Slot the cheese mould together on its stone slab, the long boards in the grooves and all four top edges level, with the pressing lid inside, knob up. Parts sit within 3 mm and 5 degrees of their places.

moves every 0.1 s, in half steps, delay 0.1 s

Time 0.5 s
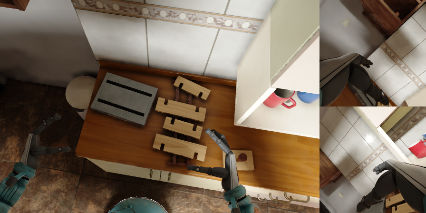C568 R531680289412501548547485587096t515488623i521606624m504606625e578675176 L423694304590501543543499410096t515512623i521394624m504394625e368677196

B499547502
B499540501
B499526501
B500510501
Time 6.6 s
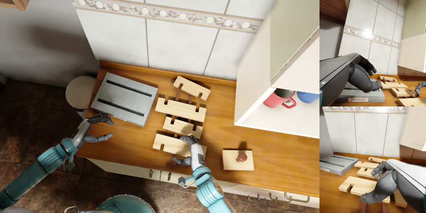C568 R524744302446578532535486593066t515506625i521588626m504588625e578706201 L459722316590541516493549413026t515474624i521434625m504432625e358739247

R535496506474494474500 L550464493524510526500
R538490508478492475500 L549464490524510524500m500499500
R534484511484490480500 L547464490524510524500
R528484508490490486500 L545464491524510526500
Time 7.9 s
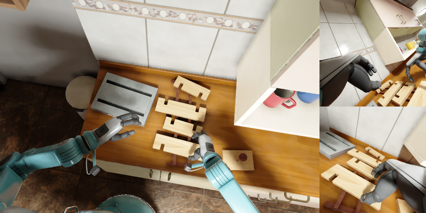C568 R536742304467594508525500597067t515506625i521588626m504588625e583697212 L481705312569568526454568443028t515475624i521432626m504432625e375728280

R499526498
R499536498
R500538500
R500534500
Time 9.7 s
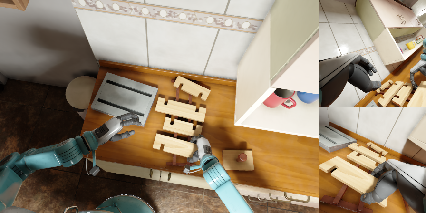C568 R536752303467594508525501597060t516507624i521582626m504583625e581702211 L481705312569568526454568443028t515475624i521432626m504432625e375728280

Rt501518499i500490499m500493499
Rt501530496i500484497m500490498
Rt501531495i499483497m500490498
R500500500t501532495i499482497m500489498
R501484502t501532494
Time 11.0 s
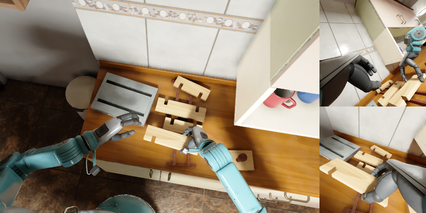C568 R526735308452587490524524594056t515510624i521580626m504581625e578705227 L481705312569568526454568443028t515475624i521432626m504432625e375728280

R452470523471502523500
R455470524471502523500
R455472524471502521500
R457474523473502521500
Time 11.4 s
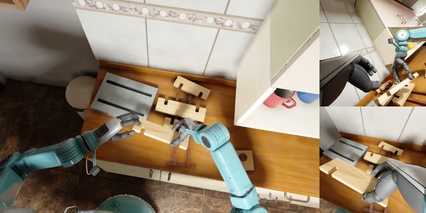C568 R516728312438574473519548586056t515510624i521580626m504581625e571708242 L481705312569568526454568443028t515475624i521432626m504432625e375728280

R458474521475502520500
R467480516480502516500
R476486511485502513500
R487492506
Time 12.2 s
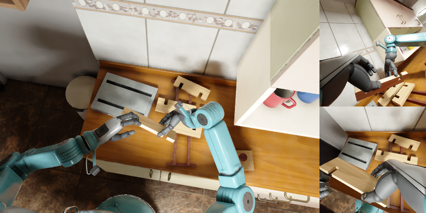C568 R505721316427555460511568573056t515510624i521580626m504581625e562708255 L481705312569568526454568443028t515475624i521432626m504432625e375728280

L502502501t500498500i500502500m500502500
L511514503499500498500t500496499i500503499m500501499
L523528508499498496500t500498500i500502500m500502500
L533538511499498496500t500497499i500503499
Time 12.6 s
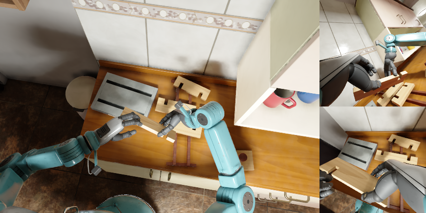C568 R505721316427555460511568573056t515510624i521580626m504581625e562708255 L482706313569567525454568443025t515473624i521434625m504433625e375729280

L539540513t500493499i500505499m500502500
L535536513499500498500t500500501i500499500m500501500
L528528510t500499500i500501500
L516516504t500504501i500497501
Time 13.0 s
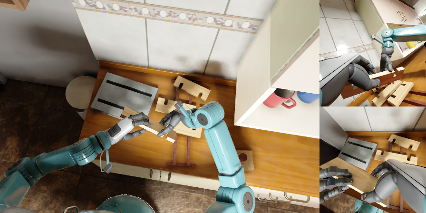C568 R505722316427555460511568573056t515510624i521580626m504581625e562708255 L491715316571566525456569442019t515469624i521436625m504435625e381733276

hold
L500500500
hold
Lt500495500i500503500m500504500
Lt500496501i501503500
Li501503500
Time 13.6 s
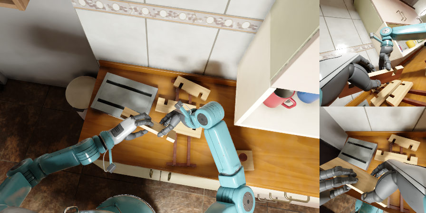C568 R505722316427555460511568573056t515510624i521580626m504581625e562708255 L492716316571566525456569442021t515471624i521435626m504435625e383734276

Lt500495500i500503500m500504500
Lt501493499i500503500
Lt501493499i500503500m500504500
Lt501493499i500503500m499504500
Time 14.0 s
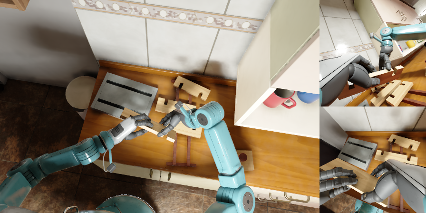C568 R505722316427555460511568573056t515510624i521580626m504581625e562708255 L492716316571566525456569442011t515466625i522439626m504440625e383734276

Lt500491498i500503500
Lt500489497m499504500
Lt500489497
Lt500489497i499503500m500504500
Lt499489497
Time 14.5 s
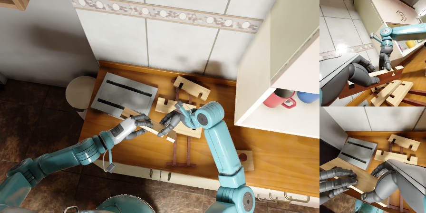C568 R505722316427555460511568573056t515510624i520581626m504581625e562708255 L492716316571566526456569442009t515463625i522439627m503440627e383734276

hold
Rt501523497i500485498m501491498
Rt500508500i500495500m500497500
Rt500499500i500501500m500501500
Rt500499500i500501500m500501500
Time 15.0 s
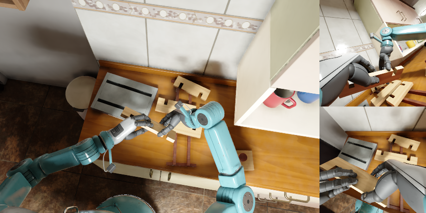C568 R505722316427555460511568573056t516510625i520581626m504581626e562708255 L492716316571566526457569442009t514462625i521439627m502439628e383734276

Rt500499500i500502500m500502500
Rt500498500i500502500m500502500
Rt500495500i500505500m500506500
Ri500505500m500506500
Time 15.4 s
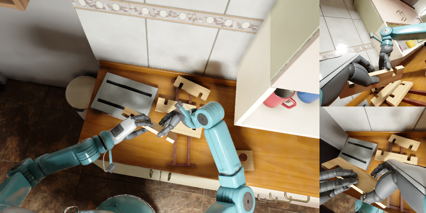C568 R505721316427555460511568573061t516507625i520584626m504584626e562708255 L492716316571566525456569442008t514462625i521438627m502439628e383734276

Rt499497500
Rt499500500
R502500501i501501500
R514492506t500501500
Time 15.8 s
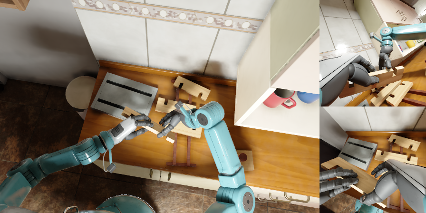C568 R505721316427555460511568573070t515503625i520588626m504589626e562708255 L492716316571566525456569442008t514462625i521438627m502439628e383734276

R529486514502500499500 L499500502e497496505
R553488524508500493500 L494502514496498499500e493490511
R570494531517498487500 L486506531487496500500
R570508533524498482500 L477510555479494500500
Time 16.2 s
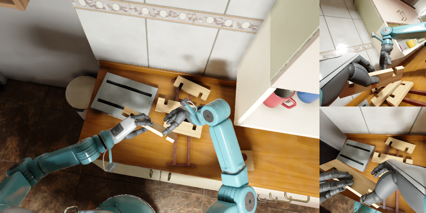C568 R511720319428557461512566574070t515504625i521589626m504589626e564706256 L491717317571566525457568441008t514462625i521438627m502439628e382733277

R562522534527498479500 L469516572473492500500
R550532533529498477500 L466518581469490501500
R539536534529498477500 L465518586467490501500
R531540535529498477500 L464516588467490501500
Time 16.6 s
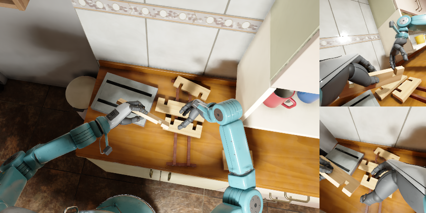C568 R525724327438573472519548586070t515504625i521589626m504589626e567704253 L486720331569570516460556427008t514462625i521438627m502439628e379728282

R528542538529498477500 L462518589466490500500
R525546536529498479500 L463518586466490500500
R523546537529498479500 L463518586467490501500
R523546535529498479500 L463518586469490501500
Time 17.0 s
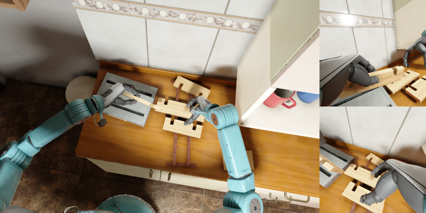C568 R532733336451586488523526594070t515504625i521589626m504589626e567707250 L478724349569573503466535413008t514462625i521438627m502439628e377719289

R520542534527498479500 L464520584469490501500
R516534526522498483500 L468528576471490500500
R511524517516500489500 L473536564475492501500
R505512509509500495500 L482540539485494500500
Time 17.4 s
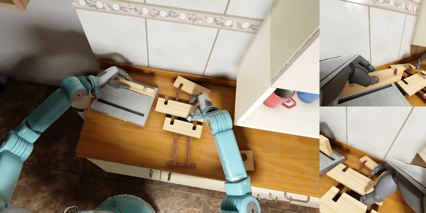C568 R537742343465593505523504597070t515504625i521589626m504589626e566711248 L470729366569572490472514405008t514462625i521438627m502439628e381711296

L494534514
L499522502
hold
hold
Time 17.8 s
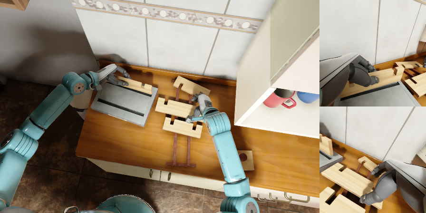C568 R538744344467594508523500597070t515504625i521589626m504589626e566712247 L468735371569571487474508404008t514462625i521438627m502439628e384710296

hold
R502510499 L499506498501502502500
R502522499 L499510498502504501500
R500530500 L499512498
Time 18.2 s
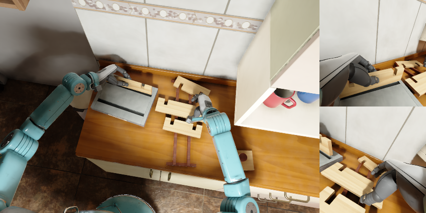C568 R538745344467594508524500597070t515504625i521589626m504589626e566712247 L468737371568572487473508404008t514462625i521438627m502439628e385711296

R500530500 L499512498502502499500
R500528500 L499512498502502501500
R500522500 L500510500
R500512500 L500510500
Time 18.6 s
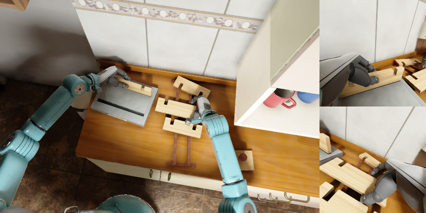C568 R538751344467594508523500597070t515504625i521589626m504589626e565714246 L468739371568572487472510405008t514462625i521438627m502439628e385712296

R500504500 L500510500
L500510500
L500508500
L500504500
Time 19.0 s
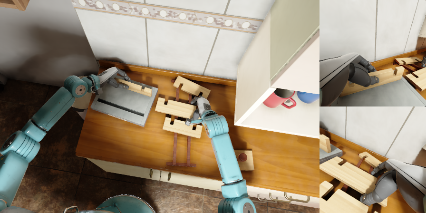C568 R538752345466594508524500597070t515504625i521589626m504589626e564714246 L468741371568573487472509405008t514462625i521438627m502439628e385712295

hold
Rt499501500
hold
Rt500503500i500499500m500497500 Lt499499499i500503499m500504498
Rt500505500i500497500m500495500 Lt499500500i500501500m500501500
Lt500501500i500499500m500499500
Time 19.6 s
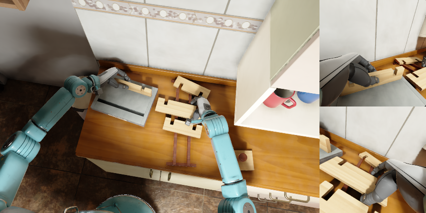C568 R538752344466594508523500597070t515504624i521589626m504589626e564714246 L468742371568573487472510405009t514462625i521438627m502439628e385712295

Ri500497500m500495500 Li500498500m500498500
Rt500505500i500496500m500495500 Lt500501500i500497500m500498500
Rm500494500 Lt500502500i500497500m500497500
Rt499505500i500496500m500494500 Lt500505499i500496499m500496499
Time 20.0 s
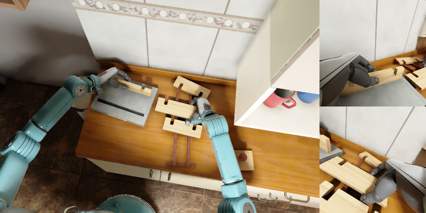C568 R538752344466594508523500597062t516506624i521585626m504583626e564714246 L468742371568573487472510405012t514464625i521436627m502437628e385712295

Rt499500500i500496500m500500499 Lt501509500i500494499m501494498
Ri500496500 Lt501510499i500495498m502494497
Ri500495499 Li500497499m502497498
Rt500511500i500494499m501495499 Li500500499
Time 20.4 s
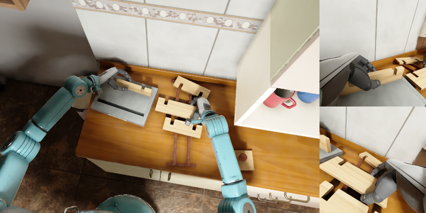C568 R538752345466594508524500597060t516506624i521581626m504581625e564714246 L468742371568573487472509405027t515473625i521430626m503431626e385712295

Rt501523498i499488498m501491499
R500500500t501533495i499483497m500489498 L500498500m500501500
R500484500 L496482501
R496464501502500499500t501532495i500481497m500489498 L490462503498500501500
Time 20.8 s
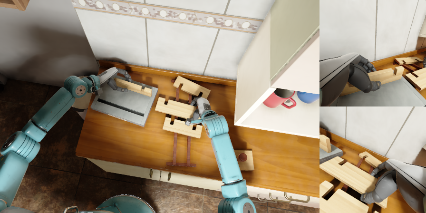C568 R538752344466594508523500597056t516508624i521579625m504579625e564714246 L468741371568573487472509405030t515475624i521431625m504431625e385712295

R481442499510500497500e512484498 L487442498490498501500
R462430497518500497500 L489432493480498504500
R444438494527498494500 L497440488473496506500
R431454491534496494500 L502454485467494508500e507454523
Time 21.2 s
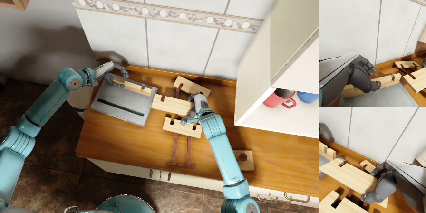C568 R532740344469594517523491597056t515508624i522579625m504579625e566712246 L466729370567572481473500404029t515475624i521431625m504431625e383708298

R424462491536496494500 L505464482463494509500
R422462492536496494500 L505464482462496507500
R422464492536496494500 L507464481462496507500
R422466492536496494500 L506462484463494509500
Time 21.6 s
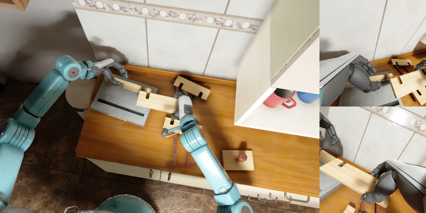C568 R516731344473588540519465592056t515508624i522579625m504579625e564718243 L467721365564568465478473407029t515475624i521431625m504431625e386698302

R424466491536496494500 L506464484463494509500
R425464493538496493500 L505464482463494509500
R427466493536496494500 L505466482464496506500
R431468493534496494500 L506466484466496506500
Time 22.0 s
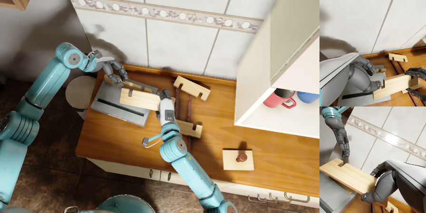C568 R500723343476575561515441579056t515508624i522579625m504579625e555727242 L468712361562560449484447417029t515475624i521431625m504431625e393689305

R444474496527496494500t504532495 L504474486473496506500
R462482497520498496500e473516500 L503482491481498506500
R480492497 L501492496490498503500
L501496498
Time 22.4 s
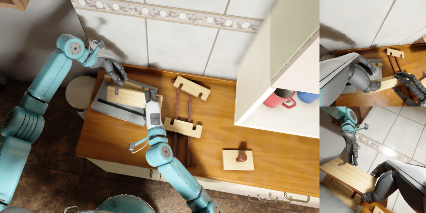C568 R490718342477564573511427568056t516508624i522579625m504579625e546734242 L468707358561553441488432428029t515475624i521431625m504431625e401681306

L500500500500500500500
hold
L500500500
hold
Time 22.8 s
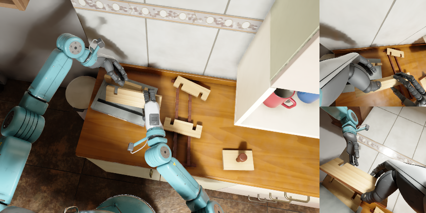C568 R490718342477564573511427568056t516508624i522579625m504579625e545734242 L468707358561552441488432428029t515475624i521431625m504431625e401680306

hold
L512512490500504500500i500501500
L523524481499506498500t500497500i500502500m500502500
L533530471499506498500t500499500m500503500
L536532468499506498500t500499500m500501500
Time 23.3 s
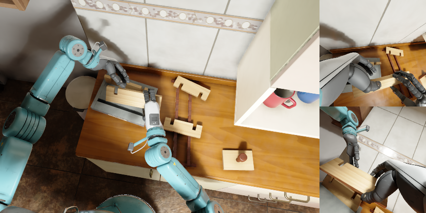C568 R490718342477564573511427568056t516508624i522579625m504579625e545734242 L471710356560552439486432428028t515475624i521432625m504432625e402682306

L533528469t501494499i500504499m500503499
L526522474t501500500i500501500m500501500
L512512484t500496499i500503499m500503499
L503504495t500501501i500499501m500500501
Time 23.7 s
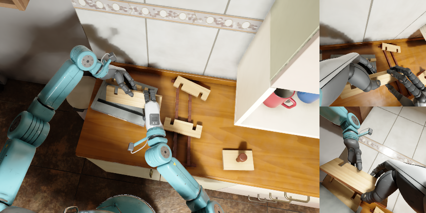C568 R490718342477564573511427568056t516508624i522579625m504579625e545734242 L477715349559551437484432429021t516471624i521435625m504435625e402689304

Lt500498500i500501500m500501500
Lt500494499i500503499m500502499
Lt500495500i500503500m500504500
Lt499498501i501503500
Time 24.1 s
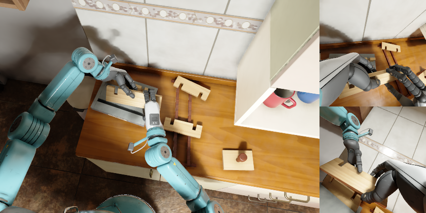C568 R490718342477564573511427568056t516508624i522579625m504579625e545734242 L478716349559551437484432429017t516468623i521437624m504436625e401689304

Lt500498501i500503500m500504500
Lt500496500i500503500m500504500
Lt501495500i500503500
Lt500495500i500503500m500504500
Li500503500m499504500
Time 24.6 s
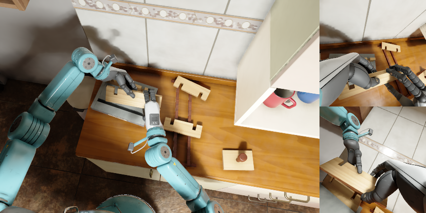C568 R490718342477564573511427568056t516508624i522579625m504579625e545734242 L478716349559551437484432429010t515465625i522440625m504440626e401689304

Lt499494499i500503500
Lt499492499i500503500m499504500
Lt499490498
Lt499489497
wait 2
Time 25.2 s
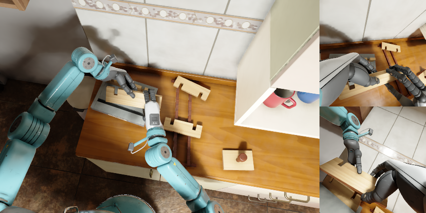C568 R490718342477565573511427568056t516508624i522579625m504579625e545734242 L478716349559551437484432429009t514464626i522440626m503441628e401689304

Rt501516499i499491499m500494499
Rt500501500i500499500m500499500
Rt500499500i500501500m500501500
Rt500499500i500502500m500502500
Rt501499500i500503500m500503500
Rt501498500i500503500m500503500
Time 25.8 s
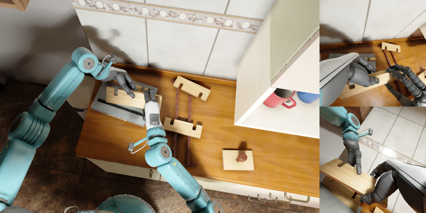C568 R490718342477564573511427568060t515505624i522580625m504580625e545734242 L478716349559551437484432429009t514463625i522440626m502440628e401689304

Rt500495500i500508500m500508500
Rt500497500
Rt499500500
Rt500503500
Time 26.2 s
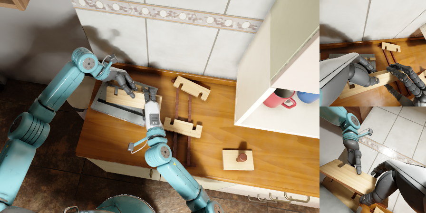C568 R490718342477564573511427568071t516501624i522587626m504587625e545734242 L478716349559551437484432429009t514463625i522440626m502440628e401690304

R502496493
R508486483t500502500
R527478471498500501500 L498502501504500501500
R554474463493500504500 L494504500510500499500
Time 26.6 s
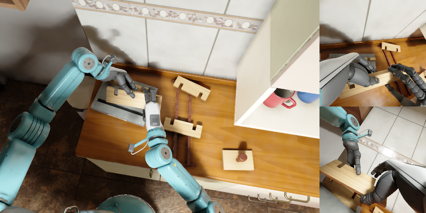C568 R490717341477564573511427568070t515504624i522589625m504589625e546733241 L478716349559551437484432429009t514463625i522440626m502440628e401690304

R577480465485500506500 L487508498518500497500
R592490473479502508500 L479512498525502494500e442532494
R598502479476502509500 L474516497531502493500e435536490
R599512481474502512500 L474518497533502490500e435538486
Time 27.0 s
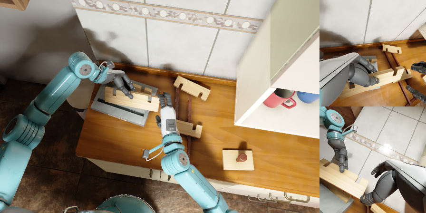C568 R503713334475569568513433573070t515504624i522589625m504589625e560726235 L476717349559557443483439422009t514463625i522440626m502440628e394694304

R592526481472502512500 L474518497533502490500
R580540482469502514500 L474518495533502492500
R566550484469502514500e540442467 L474518495533502492500
R554556486469502515500 L472518498533502492500
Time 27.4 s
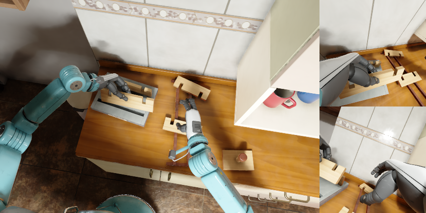C568 R523717329469578554519450584070t515504624i522589625m504589625e575712225 L470722349562565457479461410009t514463625i522440626m502440628e381702300

R548562488467504516500 L472518498535502492500
R547564488467504514500 L474518495535502492500
R545564489467502514500 L474524495533502492500
R545562489469502514500 L476532497531502493500
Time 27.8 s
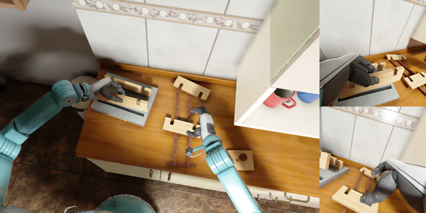C568 R535732325460586533526477594070t515504624i522589625m504589625e579704221 L464726349566571476476490404009t514463625i522440626m502440628e370709294

R537552491474502512500 L482538497523502493500
R527538494479500508500 L491540498512502497500
R517524495487500504500 L496530501
hold
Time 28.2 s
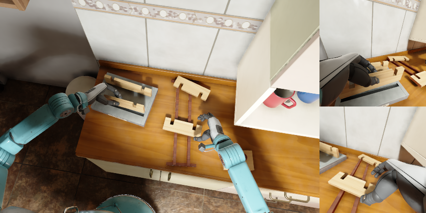C568 R542742323453587518528496596070t515504624i522589625m504589625e580702221 L461733348569571487474507404009t514463625i522440626m502440628e364715287

L500502500
R500500500
hold
R501506502t500502500i500499500m500499500 L500502500501502502500
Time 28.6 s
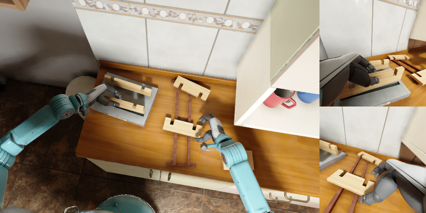C568 R544744322452587514528500596070t515504624i522589625m504589625e580702222 L460736349569571487474507404009t514463625i522440626m502440628e364716287

R499516504500496500500t500509500i499494500m500497500 L500508500499504502500
R499526504500494500500t500502500i500499500m500499500 L498512501499506502500
R499530504501494502500t500510500i500494500m500496500 L498514501499506502500
R501530502500496500500t500498500i500501500m500499500 L500514500499504502500
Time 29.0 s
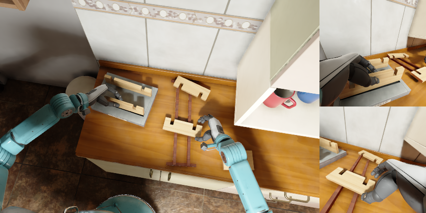C568 R544747323452587513526500597062t516509624i521585625m504587625e579704222 L460737349567572485471507404009t514463625i522440626m502440628e364716287

R501524502 L500512500
R500516500 L500510500
R500508500 L500510500
L500508500
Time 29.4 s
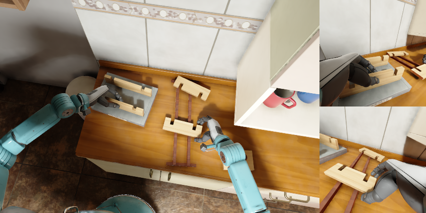C568 R544752323452587512524500597063t515508624i521586626m504586625e578706223 L460740349566573483470506405009t514463625i522440626m502440628e365716287

hold
hold
Rt500503500i500498500m500497500 Lt499498499i500503499m500504499
Rt500505500i500496500m500495500 Lt500499500i500501500m500501500
Ri500496500m500495500 Lt500501500i500499500m500499500
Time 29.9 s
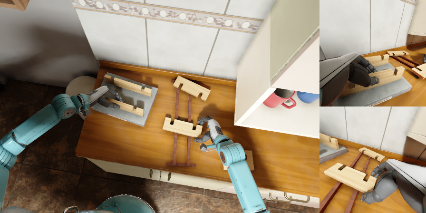C568 R544752323452587512524500597063t515508624i521586626m504586625e578706223 L460741349566573483470506405009t514464625i522440626m502440628e365716287

Rt500504500i500495500m500495500 Li500498500m500498500
Rt500504500i500495500m500495500 Lt500501500i500498500m500498500
Rt500504500i500495500m500495500 Lt500502500i500497500m500497500
Rt500499500i500495500m500499500 Lt500506500i500495500m500495499
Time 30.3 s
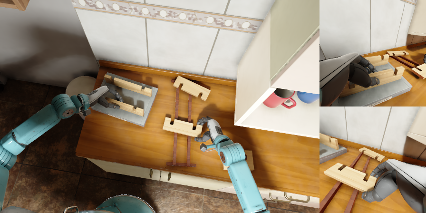C568 R544752323452587512524500597053t516513624i521581626m504580625e578706223 L460741349566573483470506405012t514465626i522438626m502439628e365716287

Rt500501500i500499500 Lt501509499i499491499m501492498
Rt500512499i500494499m500497499 Lt501509499
Rt501524496i500487498m500492498 Lt501506499i499497499m502496498
Rt502531493i500482496m500490497 Li500501500m501499499
